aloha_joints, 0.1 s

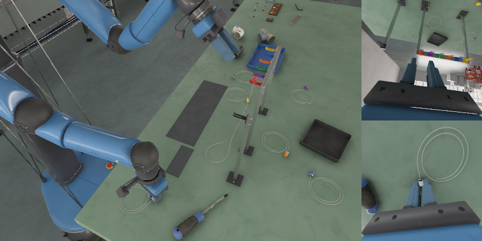R joints -7 39 47 0 -85 -65, 649 -142 15, 1 0 -100, -95 31 -1, 11. L joints -3 45 93 -1 -93 1, 760 183 380, 71 -1 -71, 2 100 0, 28. Torso joints 744. Camera 902 -429 766, -31 61 -73, 91 42 -3
[-0.057, 0.786, 1.621, -0.026, -1.624, 0.023, 0.29, -0.127, 0.680, 0.817, 0.002, -1.486, -1.128, 0.11, 0.744]

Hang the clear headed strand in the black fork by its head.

[-0.057, 0.785, 1.623, -0.026, -1.625, 0.023, 0.29, -0.119, 0.622, 0.956, 0.032, -1.505, -1.095, 0.00, 0.744]
